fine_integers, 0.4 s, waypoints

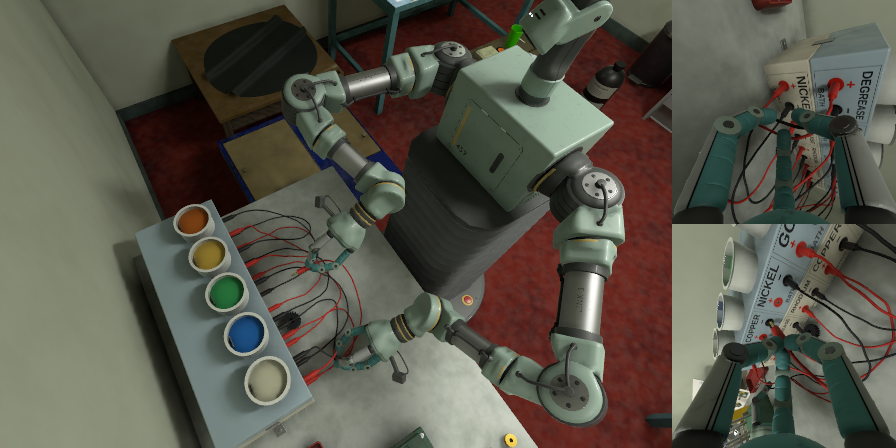R 542 -7 993, 84 6 -54, -54 9 -83, 2, tips 0 -8 145, 9 3 146, -9 3 146. L 582 200 886, 87 -13 -48, 49 26 83, 20, tips 0 18 147, 15 -9 146, -16 -9 147. Base. Camera 678 296 1788, -26 -40 -88, -86 51 2
54179,-724,99280,-15473,16363,-7784,214,0,-803,14546,903,343,14582,-889,341,14583,58157,19988,88565,13634,16447,6653,2040,0,1810,14658,1529,-940,14642,-1600,-939,14680,0,0,0

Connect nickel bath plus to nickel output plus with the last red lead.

59956,-773,94141,-16141,16244,-8837,0,0,-625,14487,396,205,14352,-374,203,14348,52528,19852,96889,13761,16826,5623,2059,0,1805,14654,1540,-959,14630,-1590,-915,14681,22,-3,-2
